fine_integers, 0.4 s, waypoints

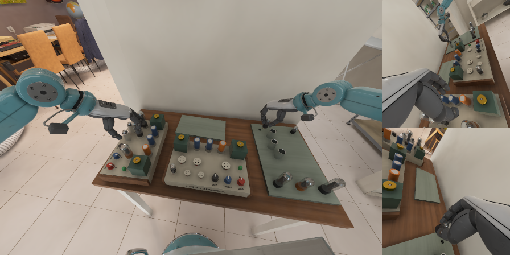R 515 -385 152, 1 -1 -100, 87 49 0, 11, tips 15 33 124, 21 58 125, 4 60 125. L 460 175 215, 1 1 -100, -43 90 0, 45, tips 15 -17 124, 21 -77 125, 4 -77 125. Base. Head -6 47. Camera 145 -9 551, 68 -7 -73, -11 -99 0
51513,-38459,15229,15777,27057,-12,1138,1509,3257,12379,2117,5760,12532,423,6030,12515,46001,17473,21451,-6937,30578,65,4451,1537,-1711,12422,2113,-7661,12538,391,-7663,12505,0,0,0,-1081,8123

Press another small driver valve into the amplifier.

48447,-30935,17229,9311,29981,-15,0,1699,4880,11851,2071,4632,12080,470,5383,12217,45991,17478,21479,-6936,30576,63,4474,1551,-1687,12423,2110,-7666,12535,394,-7668,12501,-1,-3,0,-1076,8123
